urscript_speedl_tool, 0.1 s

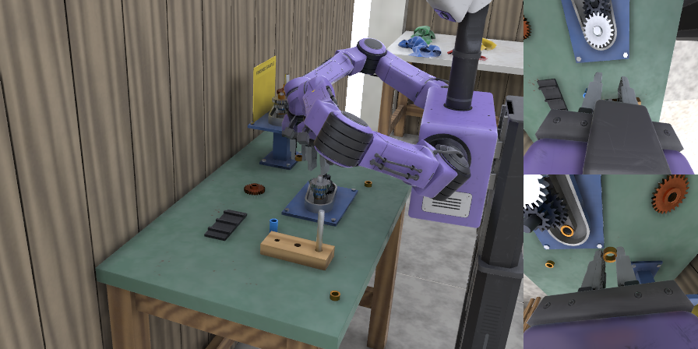R 125 686 1641, 5 97 23, -98 0 21, 21. L 163 637 1441, 10 99 14, 78 1 -62, 29. Base. Camera 807, 1 42 91, 100 -2 0

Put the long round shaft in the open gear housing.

speedl(in_tool([0.112, -0.095, -0.075, 0.02, 0.02, -0.05]), a=5) # right
rq_move(205) # right
speedl(in_tool([-0.158, 0.115, -0.052, -0.12, 0.10, 0.69]), a=5) # left
rq_move(177) # left
set_base([0.000, 0.000, 0.00])
